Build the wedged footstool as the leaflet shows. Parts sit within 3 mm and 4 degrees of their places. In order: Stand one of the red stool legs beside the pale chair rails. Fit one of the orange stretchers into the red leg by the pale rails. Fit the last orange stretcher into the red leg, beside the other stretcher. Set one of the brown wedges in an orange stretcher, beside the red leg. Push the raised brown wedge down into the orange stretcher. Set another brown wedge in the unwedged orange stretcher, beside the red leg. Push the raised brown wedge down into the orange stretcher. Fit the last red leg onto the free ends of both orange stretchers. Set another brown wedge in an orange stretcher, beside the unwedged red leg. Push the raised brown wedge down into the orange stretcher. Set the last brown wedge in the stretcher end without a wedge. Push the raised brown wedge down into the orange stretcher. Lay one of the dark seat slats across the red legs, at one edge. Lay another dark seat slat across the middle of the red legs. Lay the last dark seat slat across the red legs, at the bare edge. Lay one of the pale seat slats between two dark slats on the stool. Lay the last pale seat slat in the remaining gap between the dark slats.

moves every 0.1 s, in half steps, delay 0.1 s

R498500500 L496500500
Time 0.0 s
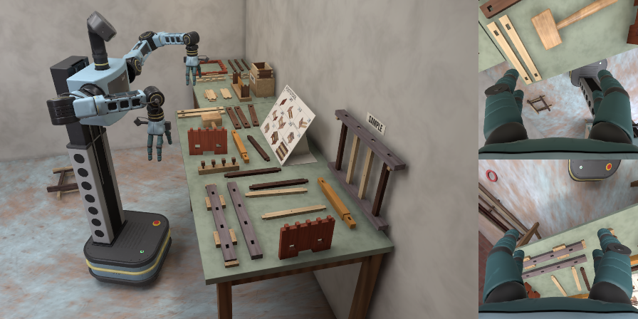C532 R421683569500600500516500599112t519434631i519566631m481566631r481434631e350628540 L437675749500600500484500401111t519566631i519434631m481434631r481566631e372633787

B502499499
B506496497
B512492493
L502498496 B519488489
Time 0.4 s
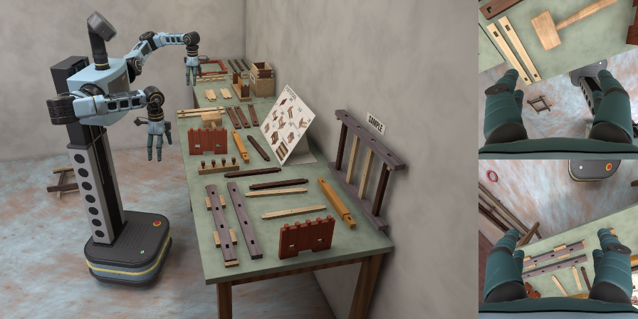C532 R422683567500600500517500599112t519434631i519566631m481566631r481434631e351628538 L439676747500600500483500401111t519566631i519434631m481434631r481566631e375633784

R502502494 B525485485
B531481482
B536477479
B541473477
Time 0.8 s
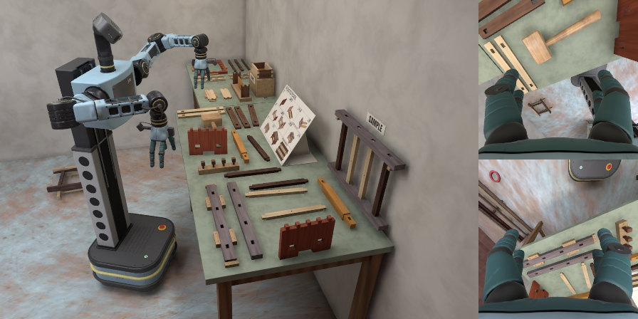C532 R428683553500600500522500598112t519434631i519566631m481566631r481434631e356628528 L455675731500600500478500402111t519566631i519434631m481434631r481566631e392633772

B546471474
B550468471
B553465469
B556463468
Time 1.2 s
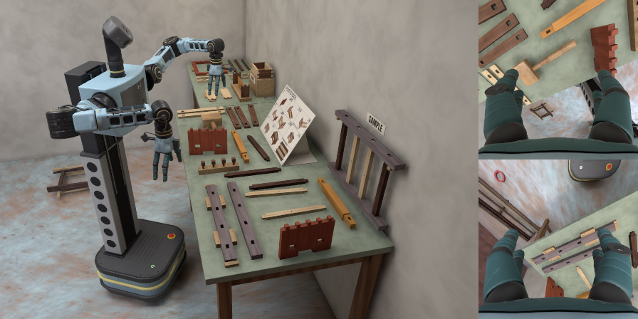C532 R436683529500600500530500595112t519434631i519566631m481566631r481434631e362628510 L477675704500600500470500405111t519566631i519434631m481434631r481566631e418633750

B559462466
L496498498 B561461464
B562459464
B563459464
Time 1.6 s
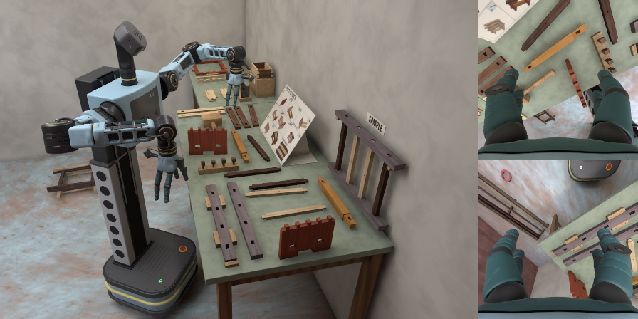C532 R445683494500600500541500591112t519434631i519566631m481566631r481434631e368628487 L506676664500600500459500409111t519566631i519434631m481434631r481566631e448633721

B563459464
B562460464
B560460465
B558461466
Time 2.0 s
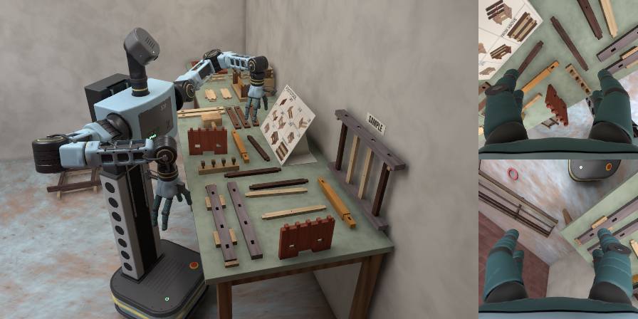C532 R448683465500600500549500587112t519434631i519566631m481566631r481434631e371628463 L525675629500600500451500413111t519566631i519434631m481434631r481566631e476633687

B556463467
B553466469
B549469471
B545471474
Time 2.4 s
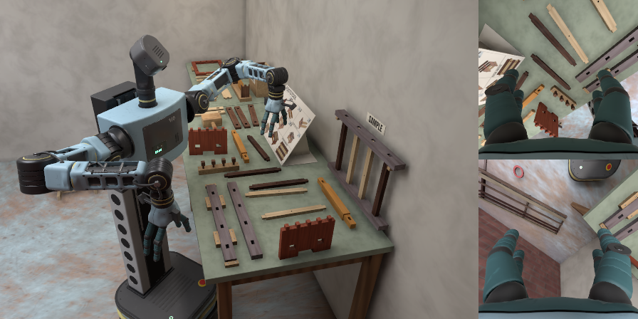C532 R449683437500600500557500582112t519434631i519566631m481566631r481434631e372628442 L540675593500600500443500418111t519566631i519434631m481434631r481566631e497633655

B541474477
B536477480
B530481483
B524485486
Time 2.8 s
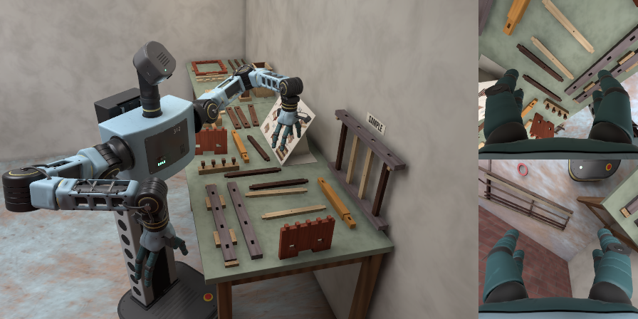C532 R448683416500600500562500578112t519434631i519566631m481566631r481434631e372628427 L549675566500600501438500421111t519566631i519434631m481434631r481566631e509633633

B518489489
B512493493
B506496497
hold
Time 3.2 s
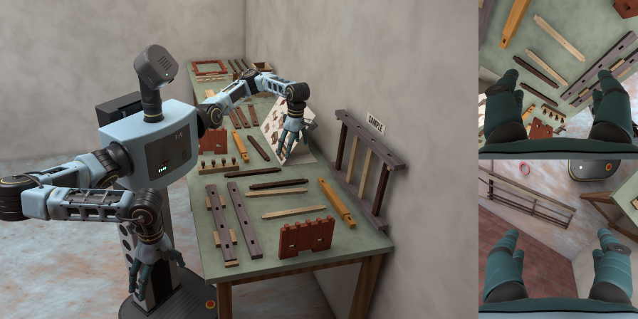C532 R447683411500600500563500577112t519434631i519566631m481566631r481434631e371628422 L551675559500600500437500423111t519566631i519434631m481434631r481566631e513633625

hold
hold
hold
hold
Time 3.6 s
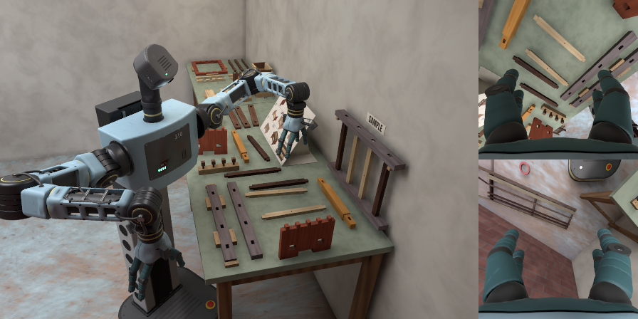C532 R447683412500600500563500577112t519434631i519566631m481566631r481434631e371628422 L551675559500600500437500423111t519566631i519434631m481434631r481566631e513633625

hold
hold
hold
hold
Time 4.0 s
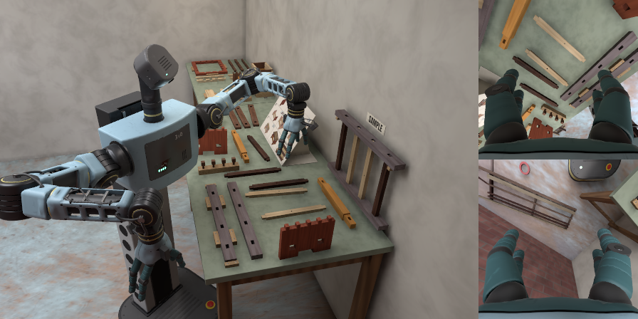C532 R447683412500600500563500577112t519434631i519566631m481566631r481434631e371628422 L551675559500600500437500423111t519566631i519434631m481434631r481566631e513633625

L498502502498496500500
L496508500496492502500
L494514498494484504500
L491522493490474507500e502528506
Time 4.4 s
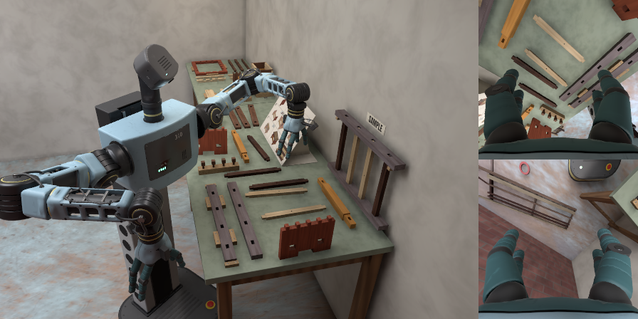C532 R447683411500600500563500577112t519434631i519566631m481566631r481434631e371628422 L551676559499600499440498420111t519566631i519434631m481434631r481566631e513634625

L489530487487466511500e506544506
L484538475485460513500e510554503
L479542461485458517500e518560497
L472544444485456519500e525562486
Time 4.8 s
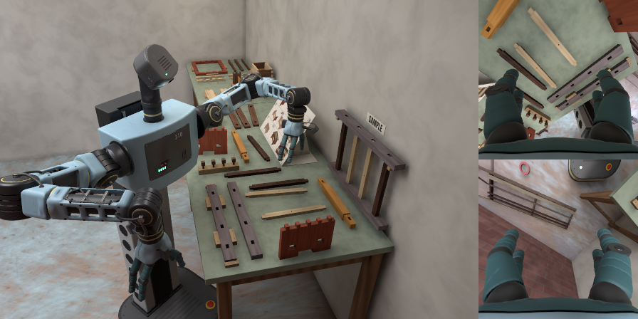C532 R447683412500600500563500577112t519434631i519566631m481566631r481434631e371628422 L548683555492599490459487409111t519566631i519434631m481434631r481566631e514641626

L465544426485456521500e532564476
Re502500500 L458540413489458521500e540558463
L451534401493460521500e547548453
Re502498500 L445526396499462518500e552530438
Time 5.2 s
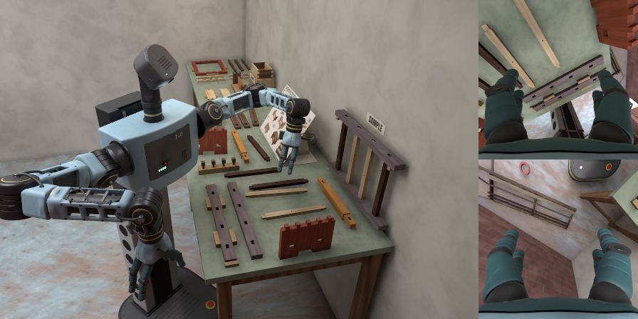C532 R447683412500600500563500577112t519434631i519566631m481566631r481434631e371628422 L543688543486597482480479404111t519566631i519434631m481434631r481566631e519651621

L440518394505464514500e555512430
Re502496502 L439512402513468507500e553492426
Re502496502 L444508416516468501500e549474426
Re500498502 L451506431520468495500e541460429
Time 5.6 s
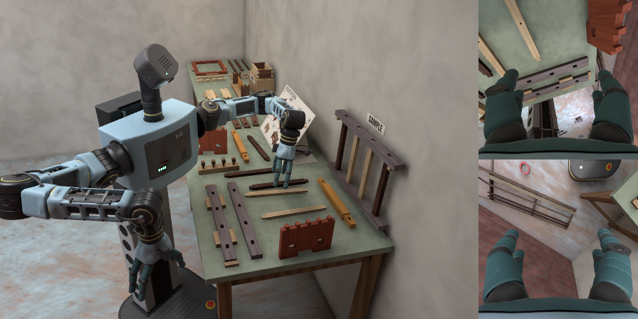C532 R447683411500600500563500577112t519434631i519566631m481566631r481434631e371627422 L534691527483597484499483401111t519566631i519434631m481434631r481566631e528651610

L460506449521468490500e532450438
L472504466521470486500e524444440
L482504479521472482500e517444451
L491502489519474483500e509442463
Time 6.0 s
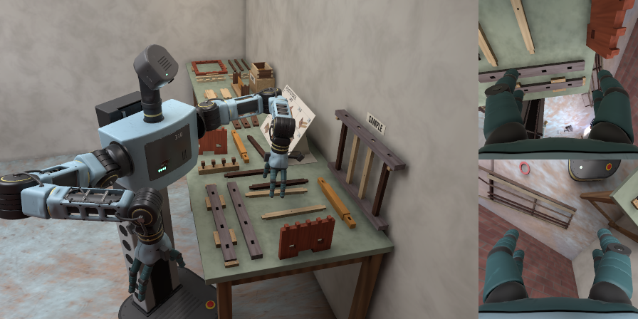C532 R447683411500600500563500577112t519434631i519566631m481566631r481434631e371627422 L529692520491599493515494401111t519566631i519434631m481434631r481566631e532644601

L498500496515476483500e504448472
L500498500511480487500
hold
L500498504504494496500
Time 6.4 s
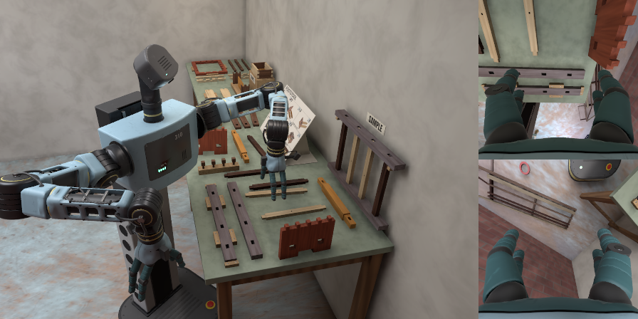C532 R447683411500600500563500577112t519434631i519566631m481566631r481434631e371627422 L529692520499600499526500403111t519566631i519434631m481434631r481566631e533637597

hold
L500500502500498498500
hold
hold
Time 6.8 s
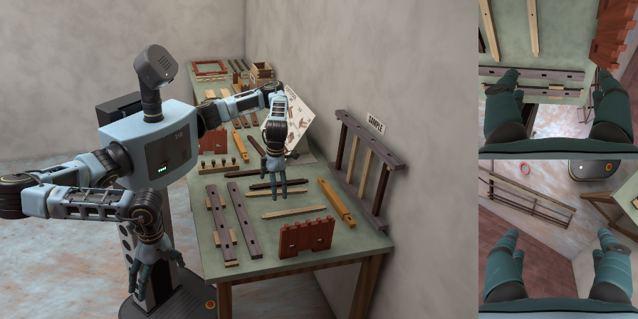C532 R447683411500600500563500577112t519434631i519566631m481566631r481434631e371627422 L530692520500600500527500404111t519566631i519434631m481434631r481566631e533637597

hold
hold
hold
L498498504
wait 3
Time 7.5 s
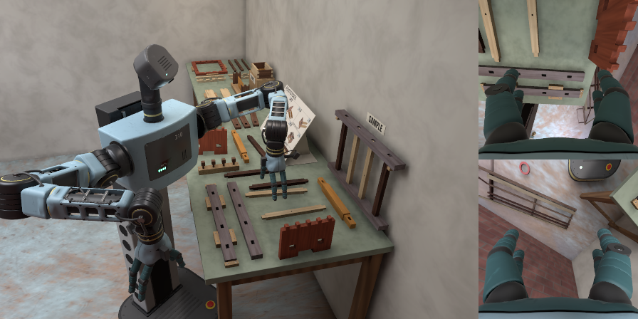C532 R447683411500600500563500577112t519434631i519566631m481566631r481434631e371627422 L529692520500600500527500404111t519566631i519434631m481434631r481566631e533637597

hold
L511500489t500488500i500512500m500512500r500488500
L528500474e506488474
L553502452t500489500i500511500m500511500r500489500
L572502435t500489499i500511499m500511499r500490499
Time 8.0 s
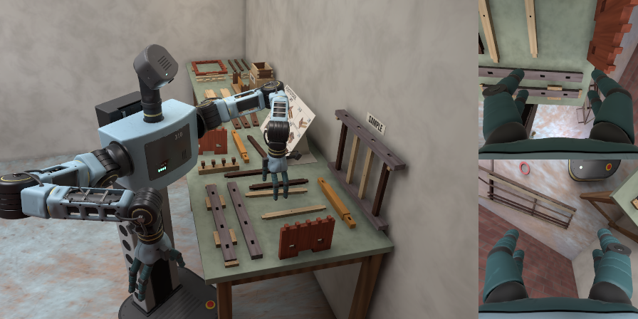C532 R447683412500600500563500577112t519434631i519566631m481566631r481434631e371628422 L533692517500600500527500404093t519554631i519445631m481445631r481555631e533636594

L591502419t500489500i500511500m500511500r500489500
L600504411t500489500i500511500m500511500r500489500
L602510409t500488500i500512500m500512500r500488500
L596520411498502498500t500488500i500511500m500511500r500489500
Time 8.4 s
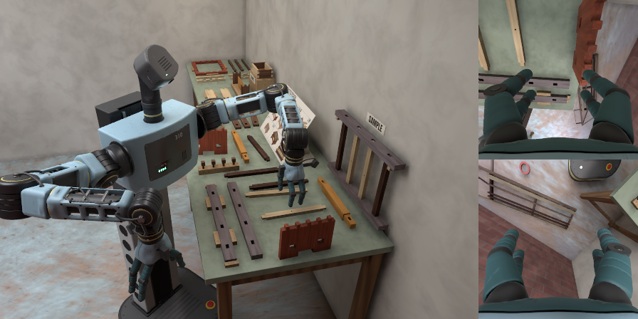C532 R447683411500600500563500577112t519434631i519566631m481566631r481434631e371628422 L548693504499600501527501404066t519540631i519458631m481458631r481542631e536635579

L577542428t500495500i500511500m500511500r500489500
L557560450t500495500i500505500m500505500r500495500
L532566472i500505500m500505500r500495500
L515560489t500493499i500509499m500509499r500491499
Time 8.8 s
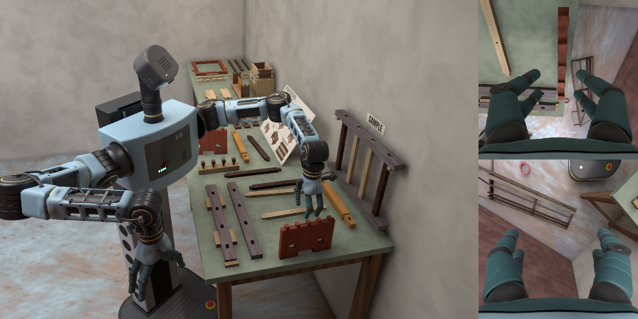C532 R447683411500600500563500577112t519434631i519566631m481566631r481434631e371628422 L558702494499600500526501403048t519532631i519468631m481468631r481533631e536639567

L506542498t500499500i500501500m500501500r500498500
Li500500499m500500499
Li500498500m500498500r500502500
hold
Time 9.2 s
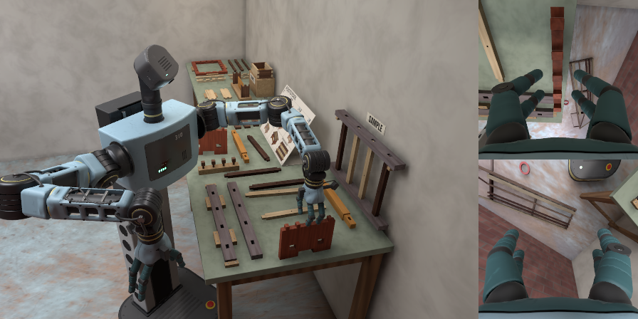C532 R447683411500600500563500577112t519434631i519566631m481566631r481434631e371628422 L559706494500600500526500403045t519531631i519469631m481469631r481531631e537641567

hold
hold
L500516502e499500492
L500536502
L500560502
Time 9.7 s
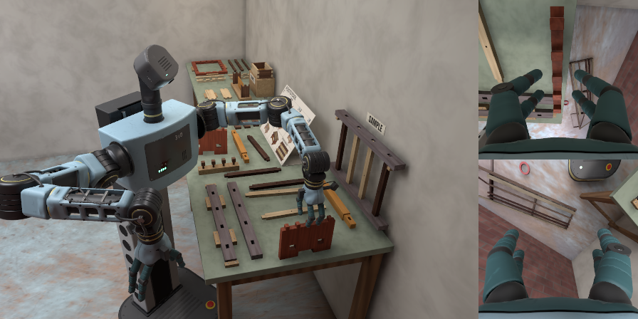C532 R447683411500600500563500577112t519434631i519566631m481566631r481434631e371628422 L559708493500600500526500403046t519531631i519469631m481469631r481531631e537641566

L500576504500498500500
L500584504
L500586504
L500576504
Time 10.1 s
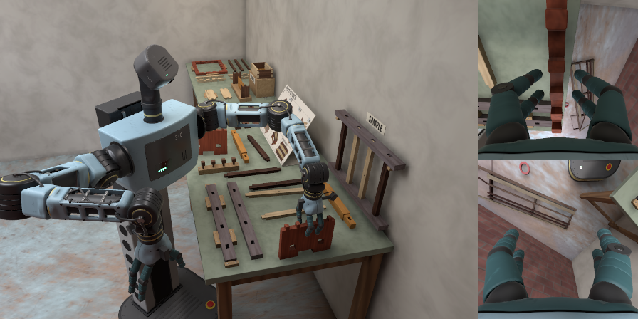C532 R447683411500600500563500577112t519434631i519566631m481566631r481434631e371628422 L559720494500600500527500404046t519531631i519469631m481469631r481531631e537646565

L500562504
L500540504
hold
hold
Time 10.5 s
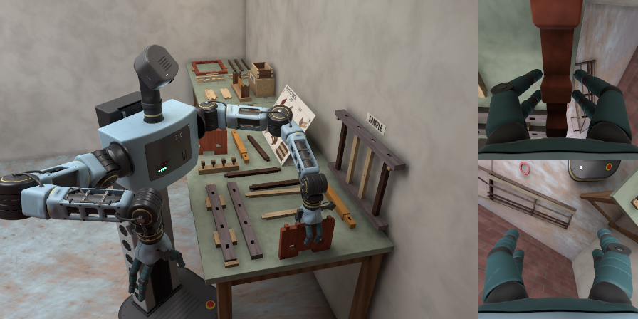C532 R447683411500600500563500577112t519434631i519566631m481566631r481434631e371628422 L559728494500600500527500404046t519531631i519469631m481469631r481531631e537650564

hold
hold
Lt500494500i500506500m500506500r500494500
Lt500488500i500512500m500512500r500488500
Lt500488500i500512500m500512500r500488500
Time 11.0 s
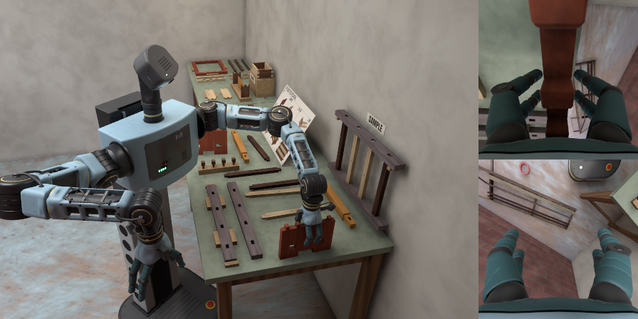C532 R447683411500600500563500577112t519434631i519566631m481566631r481434631e371628422 L559728494500600500527500404035t519525631i519474631m481474631r481526631e537650564

Lt500487500i500512500m500512500r500488500
Lt500497500i500506500m500506500r500494500
Lt500491497i500513496m500513496r500487496
Lt500482491i500527486m500527486r500473486
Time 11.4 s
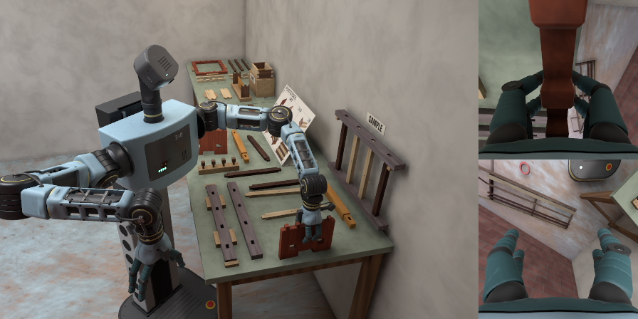C532 R447683411500600500563500577112t519434631i519566631m481566631r481434631e371628422 L559728494500600500527500404016t519516631i519483631m481483631r481516631e537650564

Lt500472484i500539474m500539474r500461474
L498494502t500472483i500540471m500540471r500461471
L498474502t500473484i500539472m500539472r500462472
L496448506
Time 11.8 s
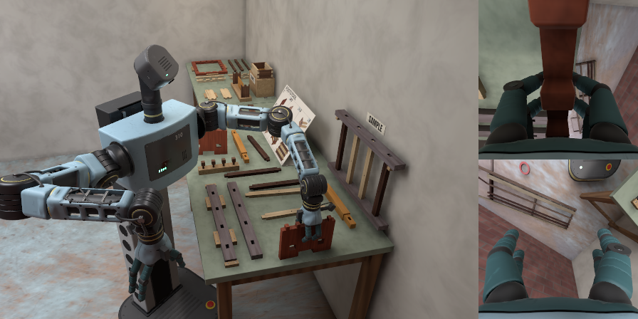C532 R447683411500600500563500577112t519434631i519566631m481566631r481434631e371628422 L560728494500600500527500404011t519513629i519486630m481486630r481513630e537650564

L492418525
L488400551t500474485
L479420594
L471454630
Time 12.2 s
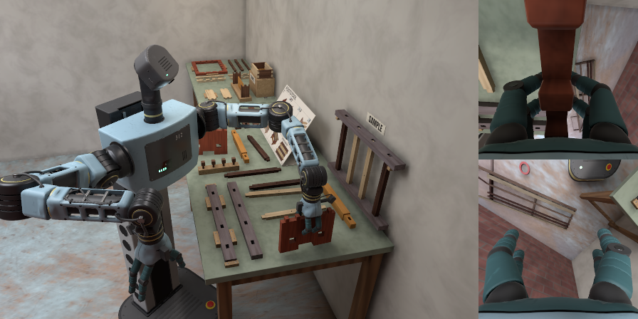C532 R447683411500600500563500577112t519434631i519566631m481566631r481434631e371628422 L559717498500600500527500404011t519513629i519486630m481486630r481513630e537644573

L465486655e483492652
L462502667e469504657
L460510669e453514660
L458512669
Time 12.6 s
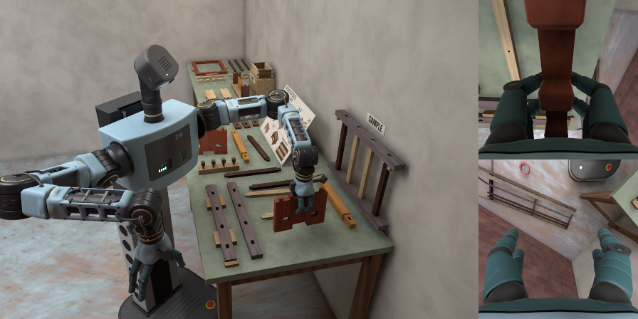C532 R447683412500600500563500577112t519434631i519566631m481566631r481434631e371628422 L554714521501600499527499404011t519513629i519486630m481486630r481513630e534644597

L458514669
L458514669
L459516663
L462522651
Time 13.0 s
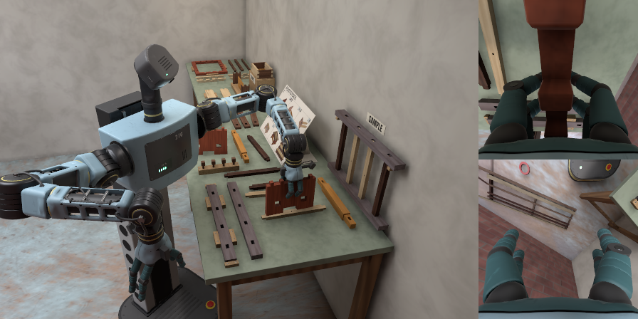C532 R447683412500600500563500577112t519434631i519566631m481566631r481434631e371627422 L548717546501600499527499404011t519513629i519486630m481486630r481513630e520650621

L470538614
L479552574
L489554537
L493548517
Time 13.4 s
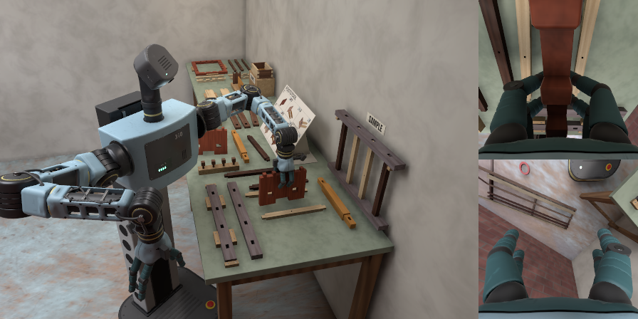C532 R447683412500600500563500577112t519434631i519566631m481566631r481434631e372627422 L544722563500600499527499404011t519513629i519486630m481486630r481513630e509654630

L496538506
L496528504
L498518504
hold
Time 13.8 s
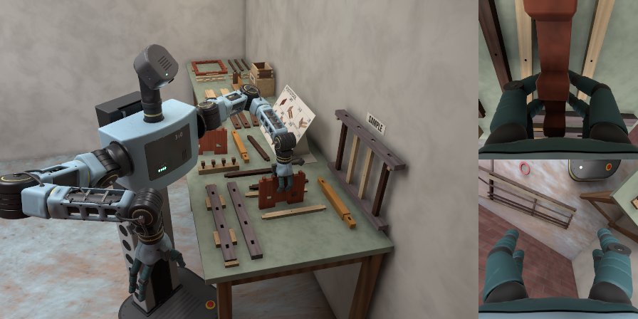C532 R447683411500600500563500577112t519434631i519566631m481566631r481434631e371627422 L544728564500600500527500404011t519513629i519486630m481486630r481513630e509654630

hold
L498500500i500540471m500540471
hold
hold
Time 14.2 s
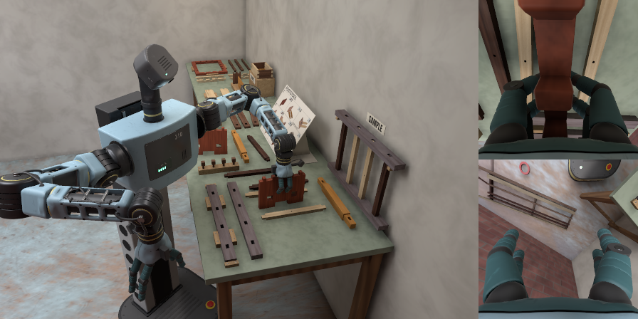C532 R447683411500600500563500577112t519434631i519566631m481566631r481434631e372627422 L544729565500600500527500404011t519513629i519486630m481486630r481513630e509654630

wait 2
L498496500t500486494i500523488m500523488r500478489
L498494500t500501500i500501500m500501500r500501500
L498492500t500502500i500498500m500498500r500502500
L498486502t500504500i500496500m500496500r500504500
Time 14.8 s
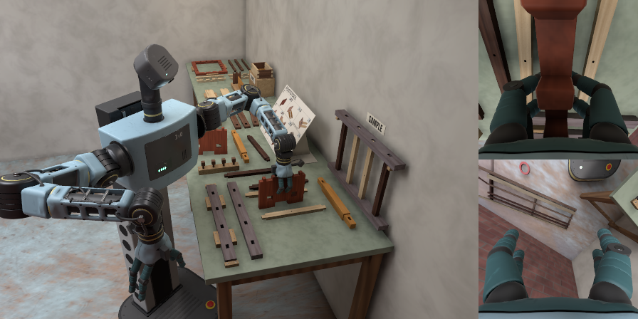C532 R447683412500600500563500577112t519434631i519566631m481566631r481434631e372627422 L544729564500600500527500404016t519516630i519483631m481483631r481516630e509654630

L498468502t500510500i500490500m500490500r500510500
L498444502t500514501i500487500m500487500r500514500e488506507
L498406500t500510501i500490500m500490500r500510500e487508509
L498374500i500495500m500495500r500506500e490508505
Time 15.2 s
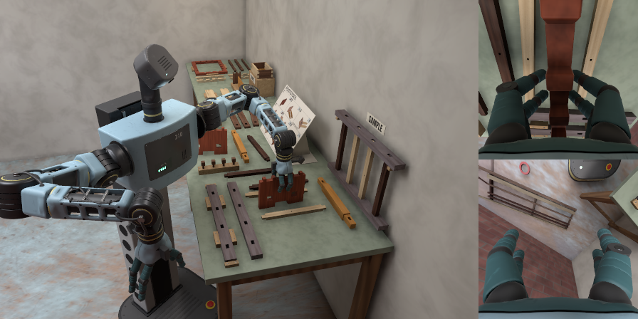C532 R447683412500600500563500577112t519434631i519566631m481566631r481434631e372627422 L544722565500600500527500404039t519528631i519473631m481473631r481527630e508654631

L498352500
L498348500
L498368500
L498398502
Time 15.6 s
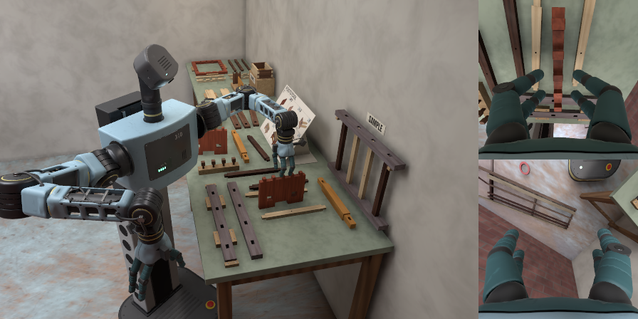C532 R447683412500600500563500577112t519434631i519566631m481566631r481434631e372627422 L544700564501600499527499404041t519529631i519471631m481471631r481529630e507654631

L498436502
hold
hold
hold
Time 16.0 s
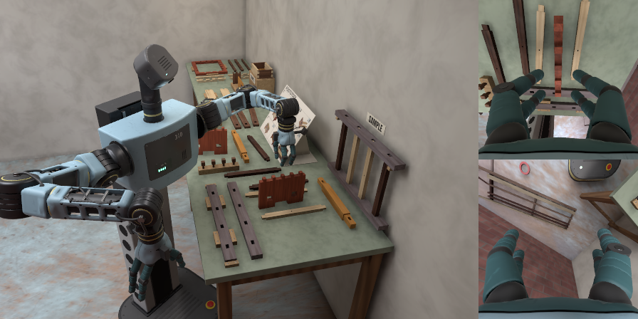C532 R447683412500600500563500577112t519434631i519566631m481566631r481434631e372627422 L544692565500600500527500404041t519529631i519471631m481471631r481529630e509653631

hold
hold
B497501503
B488503513
B475505527
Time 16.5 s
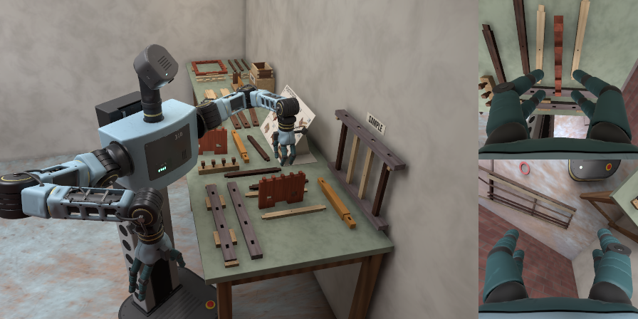C532 R448683412500600500563500578112t519434631i519566631m481566631r481434631e372627423 L543692565500600500527500404041t519529631i519471631m481471631r481529630e506653633

B462507540
B451509551
B442510560
B437510566
